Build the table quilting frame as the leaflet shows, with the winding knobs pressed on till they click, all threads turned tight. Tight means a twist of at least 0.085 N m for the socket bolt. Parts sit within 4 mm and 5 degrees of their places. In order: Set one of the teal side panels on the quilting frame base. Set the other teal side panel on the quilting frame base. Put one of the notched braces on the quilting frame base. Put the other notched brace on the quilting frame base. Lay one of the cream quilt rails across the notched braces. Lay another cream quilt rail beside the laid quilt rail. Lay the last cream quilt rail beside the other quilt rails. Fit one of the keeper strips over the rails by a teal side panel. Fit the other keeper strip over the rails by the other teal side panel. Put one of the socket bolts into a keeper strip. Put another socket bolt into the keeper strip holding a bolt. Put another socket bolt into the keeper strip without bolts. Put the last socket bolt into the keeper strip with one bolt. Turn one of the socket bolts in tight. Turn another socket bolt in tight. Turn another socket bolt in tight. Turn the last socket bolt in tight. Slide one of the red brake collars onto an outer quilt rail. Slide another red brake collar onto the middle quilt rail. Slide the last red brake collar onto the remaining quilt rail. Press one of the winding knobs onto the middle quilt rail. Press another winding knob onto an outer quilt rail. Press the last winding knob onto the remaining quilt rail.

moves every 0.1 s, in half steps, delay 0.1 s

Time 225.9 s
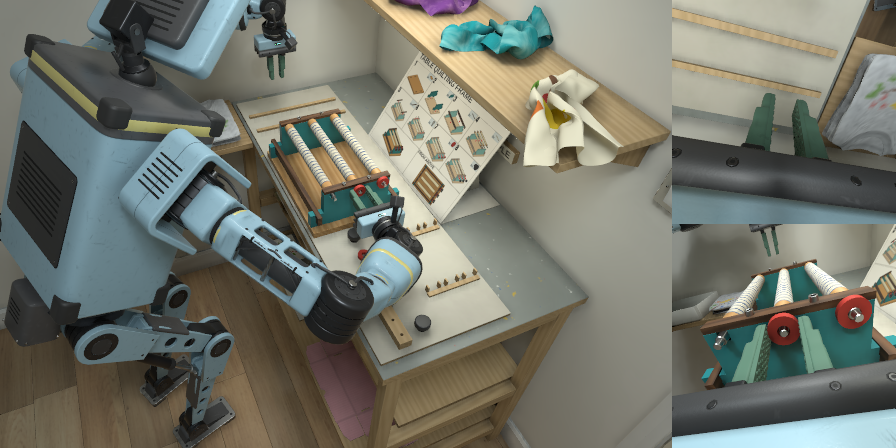C545 R517717491459500591591500541030e503686381 L458708605499600500409499459019e382657594

R496500507
R499500506
R500500502
hold
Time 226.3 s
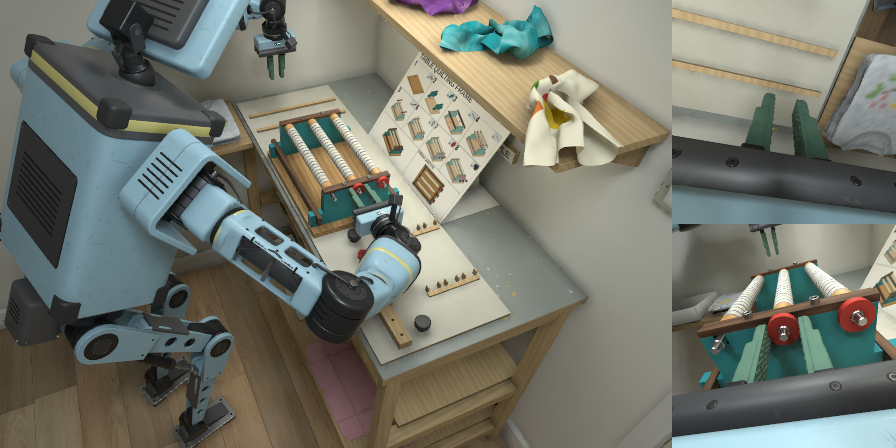C545 R517717493459500591591500541030e504686382 L458708605499600500409499459019e382657594

hold
R500500500500500500514
hold
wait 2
R501500496
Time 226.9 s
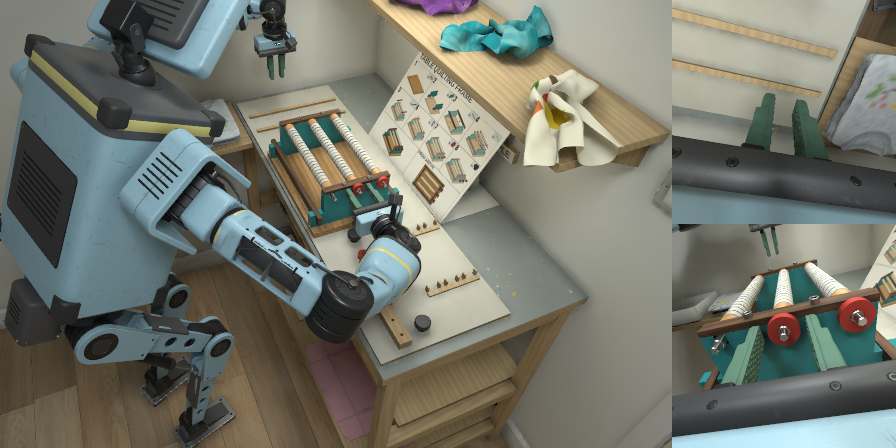C545 R517717493459500591591500541044e503686382 L458708605499600500409499459019e382657594

R509500478
R518502459496500499500
R516510457483500492500
R509518461470500487500
